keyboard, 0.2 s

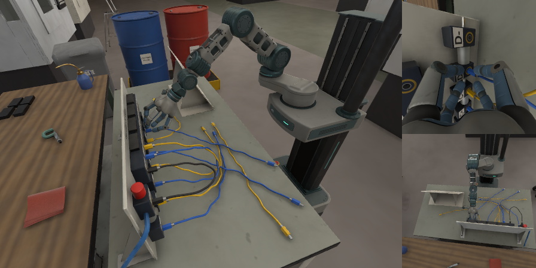R -258 528 701, -69 68 -24, 69 52 -50, 36, tips 0 -27 157, 27 0 157, 0 27 157, -26 0 157. Base. Camera 632, -4 65 76, 100 6 0

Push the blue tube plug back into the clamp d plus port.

> d9 r13 w3
